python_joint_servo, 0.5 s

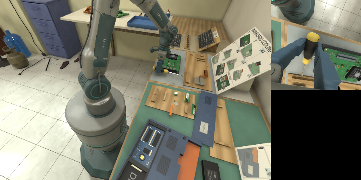R joints -43 15 117 3 49 51, 347 312 852, -4 1 -100, 18 98 1, 30. Torso joints 19. Base. Camera 291 -409 1360, -10 69 -72, 99 16 2
arm.servo_j([-0.755, 0.267, 2.046, 0.053, 0.849, 0.898])
arm.gripper.move(0.030)
torso.move(0.019)
base.move(0.000, 0.000, 0.000)

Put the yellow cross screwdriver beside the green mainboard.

arm.servo_j([-0.764, 0.269, 2.082, 0.042, 0.816, 0.900])
arm.gripper.move(0.021)
